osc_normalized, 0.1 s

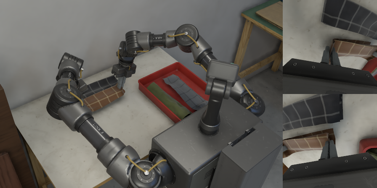R 648 -76 58, 1 23 -97, -2 -97 -23, 3. L 653 146 58, -1 -23 -97, -3 -97 23, 7. Base. Camera -379 664 1212, 55 -47 -69, -62 -78 3

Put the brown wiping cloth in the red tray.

[-0.001, 0.003, -0.014, 0.000, 0.000, 0.000, 0.91, 0.000, 0.000, -0.016, 0.000, 0.000, 0.000, 0.89, 0.000, 0.000, 0.000]
